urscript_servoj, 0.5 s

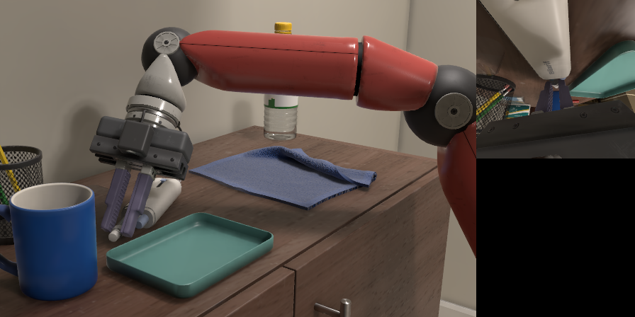R joints -19 21 13 67 32 82 -89, 484 368 22, -15 59 -79, -90 -42 -14, 13. Torso joints 174. Camera -38 821 306, 58 -76 -29, -79 -61 1
servoj([-0.3284, 0.3696, 0.2205, 1.1692, 0.5559, 1.4340, -1.5598])
rq_move(224)
set_torso([0.174])

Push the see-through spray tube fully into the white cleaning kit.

servoj([-0.3220, 0.3724, 0.2192, 1.1651, 0.5566, 1.4407, -1.5648])
rq_move(254)
